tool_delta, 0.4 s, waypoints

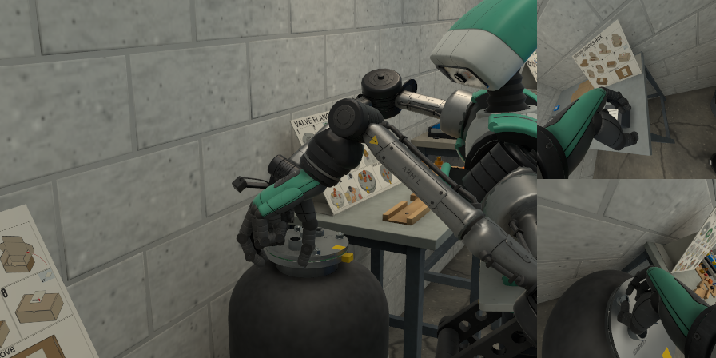R -1 531 1428, 0 100 1, -15 -1 99, 5, tips 18 32 107, 18 60 108, 7 44 64, -10 43 56, -22 42 51. L 9 335 834, 1 100 1, 99 0 -16, 44, tips 15 -17 125, 24 -76 125, 6 -77 125, -10 -40 66, -22 -39 60. Base. Camera 567, -1 26 97, 100 3 0

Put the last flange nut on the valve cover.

R500498502500499597495t501507497i501493497m500500500r500500499l500500500 L500499500500500500499t500500500r500500500l500500499 B500500500
